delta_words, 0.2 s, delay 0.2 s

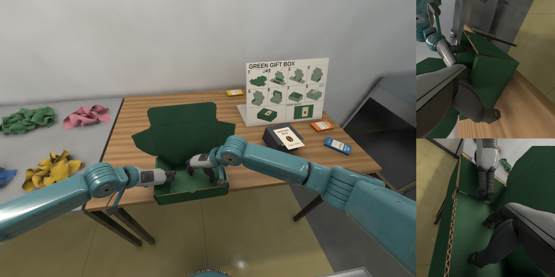R -30 563 328, -2 100 0, -91 -2 41, 70, tips 15 2 124, 21 85 126, 4 89 125. L -182 552 311, -9 86 50, -98 0 -18, 61, tips 15 -13 124, 21 -91 125, 4 -87 125. Base. Head -8 47. Camera 1360, 0 73 68, 100 0 0

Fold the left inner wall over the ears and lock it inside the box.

R right 3 down 14 near 2 tipaway 0 close 2t500503501i500503500m500500500 L down 1 away 2 tipaway 0 close 6t500500500i500508500m500503500 B500500500
